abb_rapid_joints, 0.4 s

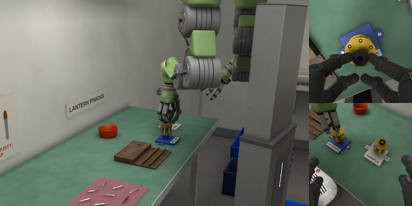R joints 66 -62 92 69 107 -147 45, 321 -317 1017, 52 53 -68, 76 -64 8, 126, tips 18 -74 147, 18 74 147, -18 74 147, -18 -74 147. L joints -44 -22 85 30 37 -114 157, 375 -87 906, 0 0 -100, -24 -97 0, 20, tips 18 17 147, 18 -19 147, -18 -10 144, -18 8 143. Torso joints 793. Base. Camera -466 1146 1407, 58 -77 -27, -79 -61 2
T_ROB_R: MoveAbsJ [66.3,-62.0,92.1,69.4,107.2,-147.3,45.3], vmax, fine, tool0;
T_ROB_R: g_MoveTo 126.1;
T_ROB_R: Set_thumb [18.4,-73.8,146.7];
T_ROB_R: Set_index [18.4,73.6,146.7];
T_ROB_R: Set_middle [-18.4,73.6,146.7];
T_ROB_R: Set_ring [-18.4,-73.6,146.7];
T_ROB_L: MoveAbsJ [-44.1,-22.0,84.6,30.4,37.5,-113.9,157.4], vmax, fine, tool0;
T_ROB_L: g_MoveTo 20.4;
T_ROB_L: Set_thumb [18.4,17.4,146.8];
T_ROB_L: Set_index [18.4,-19.1,146.8];
T_ROB_L: Set_middle [-18.4,-9.5,143.5];
T_ROB_L: Set_ring [-18.4,8.4,143.4];
Set_torso [793.2];
Set_base [0.0,0.0,0.0];

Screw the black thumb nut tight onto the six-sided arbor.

T_ROB_L: MoveAbsJ [-44.1,-21.8,83.7,30.4,36.9,-112.9,156.9], vmax, fine, tool0;
T_ROB_L: g_MoveTo 5.6;
T_ROB_L: Set_thumb [18.4,10.7,144.7];
T_ROB_L: Set_index [18.4,-9.1,143.8];
T_ROB_L: Set_middle [-18.4,-9.4,143.6];
T_ROB_L: Set_ring [-18.4,8.1,143.4];
Set_base [-0.1,-0.1,0.0];
